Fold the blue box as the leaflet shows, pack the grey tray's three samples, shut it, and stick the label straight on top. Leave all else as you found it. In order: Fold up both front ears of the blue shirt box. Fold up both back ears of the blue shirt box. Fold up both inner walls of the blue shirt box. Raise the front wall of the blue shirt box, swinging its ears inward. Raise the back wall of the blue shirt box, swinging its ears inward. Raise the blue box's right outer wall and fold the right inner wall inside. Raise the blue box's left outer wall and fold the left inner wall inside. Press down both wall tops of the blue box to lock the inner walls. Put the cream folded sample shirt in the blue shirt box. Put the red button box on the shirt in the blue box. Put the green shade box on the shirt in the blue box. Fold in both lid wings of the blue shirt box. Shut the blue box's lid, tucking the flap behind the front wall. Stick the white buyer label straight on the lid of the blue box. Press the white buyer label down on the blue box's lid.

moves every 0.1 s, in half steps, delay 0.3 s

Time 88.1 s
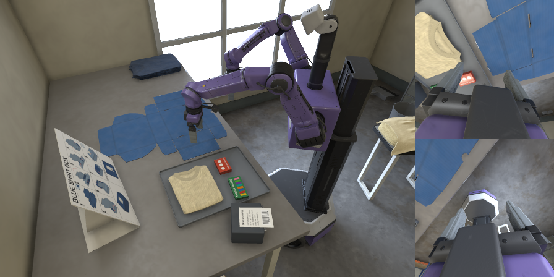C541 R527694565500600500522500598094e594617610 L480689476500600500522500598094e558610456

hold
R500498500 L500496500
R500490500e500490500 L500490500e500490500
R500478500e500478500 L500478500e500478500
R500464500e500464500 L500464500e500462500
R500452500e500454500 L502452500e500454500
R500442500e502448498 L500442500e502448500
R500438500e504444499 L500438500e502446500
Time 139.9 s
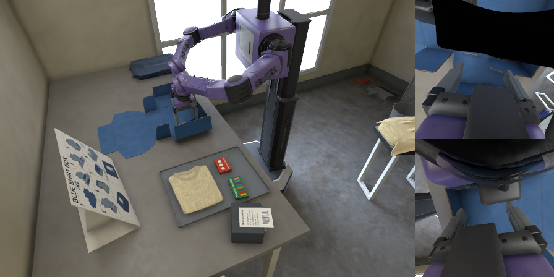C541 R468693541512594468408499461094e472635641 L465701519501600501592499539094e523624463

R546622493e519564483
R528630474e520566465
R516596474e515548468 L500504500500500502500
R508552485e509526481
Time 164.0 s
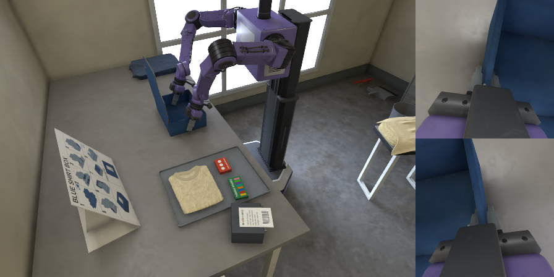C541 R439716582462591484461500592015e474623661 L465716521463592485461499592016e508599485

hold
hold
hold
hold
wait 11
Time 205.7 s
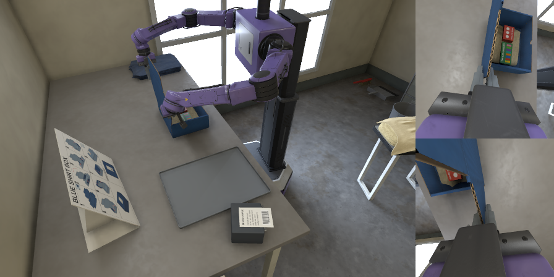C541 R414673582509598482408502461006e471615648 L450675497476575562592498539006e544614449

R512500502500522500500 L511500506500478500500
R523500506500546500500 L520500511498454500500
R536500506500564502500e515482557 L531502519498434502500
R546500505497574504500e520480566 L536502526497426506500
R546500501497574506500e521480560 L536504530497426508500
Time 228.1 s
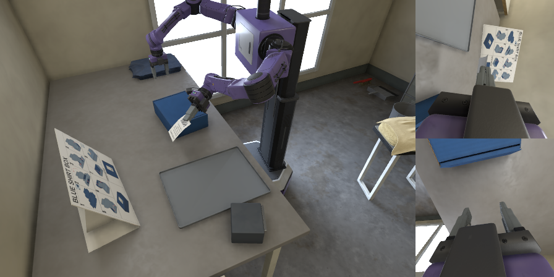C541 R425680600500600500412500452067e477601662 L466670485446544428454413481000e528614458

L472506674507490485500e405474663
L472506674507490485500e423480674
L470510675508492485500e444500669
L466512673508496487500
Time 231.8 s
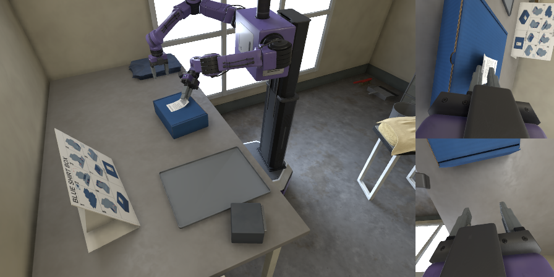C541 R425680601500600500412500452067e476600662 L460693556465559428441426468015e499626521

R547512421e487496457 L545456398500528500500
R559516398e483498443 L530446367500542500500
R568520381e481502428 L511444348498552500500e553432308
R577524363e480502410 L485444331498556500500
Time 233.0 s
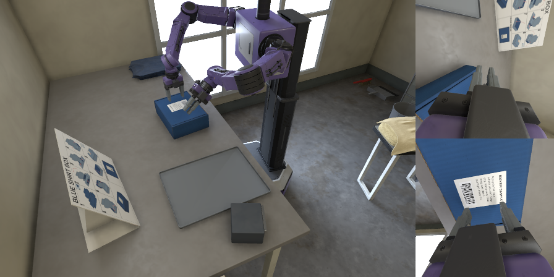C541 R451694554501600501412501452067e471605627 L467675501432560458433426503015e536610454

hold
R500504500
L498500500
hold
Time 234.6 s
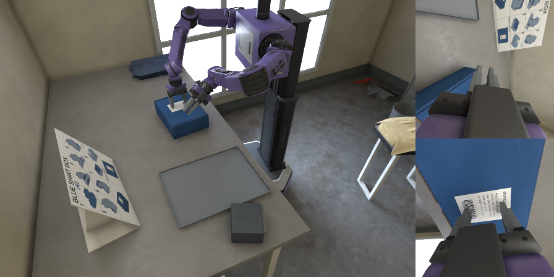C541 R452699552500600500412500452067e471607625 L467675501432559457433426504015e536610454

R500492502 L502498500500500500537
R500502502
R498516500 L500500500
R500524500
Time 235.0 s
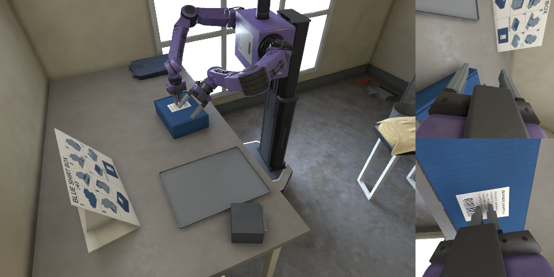C541 R453696552500600500412500452014e472605625 L467675501432559457433426504093e536610454

R500520500
R502512500
hold
hold
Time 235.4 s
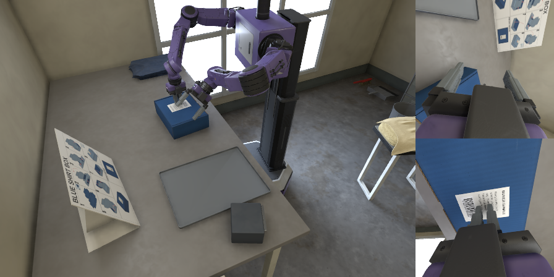C541 R452698552501600500412501452014e471607625 L467675501432559457433426504094e536610454

hold
R500478502500500500540
R496452510500500500540e501476520
R480414535500500500540e502456549
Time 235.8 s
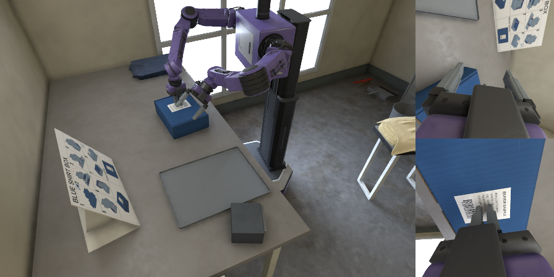C541 R452699552500600500412500452014e471607625 L467675501432559457433426504094e536610454

R462392569500500500540e504448578
R443388604500500500540e510446603
R431400629500500500540e516454616
R424426642500500498540e518474614
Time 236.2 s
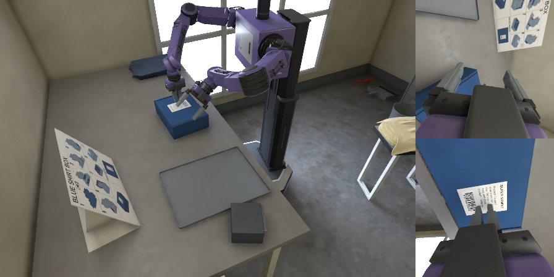C541 R450688556500600500412500452040e472601631 L467675501432559457433426504094e536610454

R427450638e520488602
R449474599e515498569
R473490554e508502536
hold
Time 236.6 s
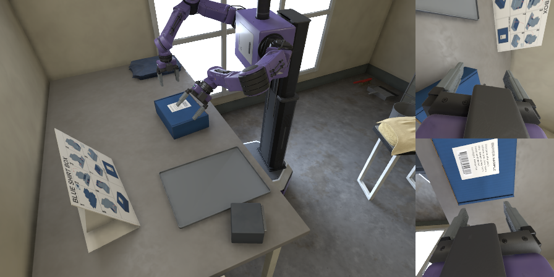C541 R438674578500600500412500452094e474595650 L467675501432559457433426504094e536610454

hold
hold
R500500500
hold
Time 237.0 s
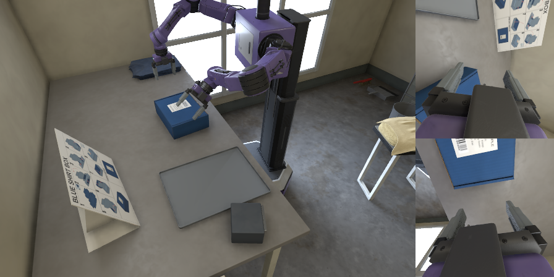C541 R434672585501600500412501452094e475596655 L467675501432559457433426504094e536610454

hold
hold
hold
hold
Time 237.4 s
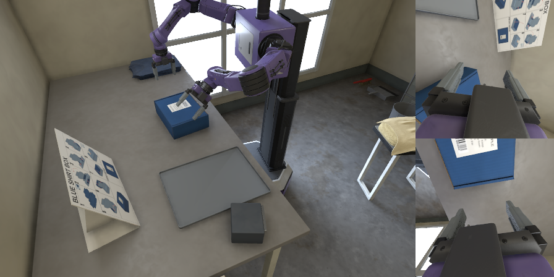C541 R434672585501600500412501452094e475596655 L467675501432559457433426504094e536610454

hold
hold
hold
hold
hold
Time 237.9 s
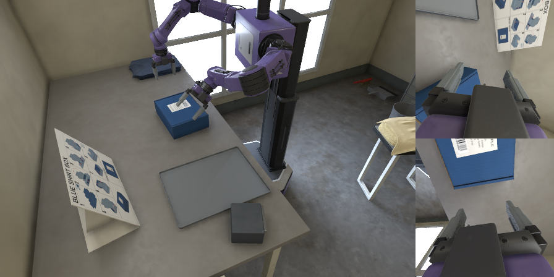C541 R434672585501600500412501452094e475596655 L467675501432559457433426504094e536610454

hold
hold
hold
hold
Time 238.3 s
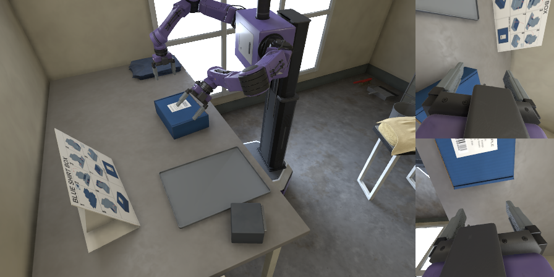C541 R434672585501600500412501452094e475596655 L467675501432559457433426504094e536610454

done
